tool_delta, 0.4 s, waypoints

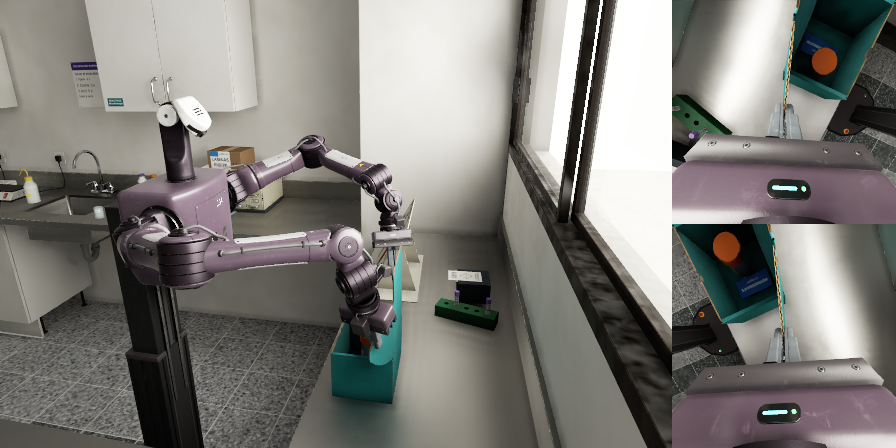R 71 607 902, 20 93 31, 84 -1 -53, 2. L 154 607 1256, 5 93 -38, -99 1 -10, 2. Base. Camera 837, -1 34 94, 100 3 0

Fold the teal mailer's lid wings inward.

R505473502487500533498 L504528502512500467498 B500500500
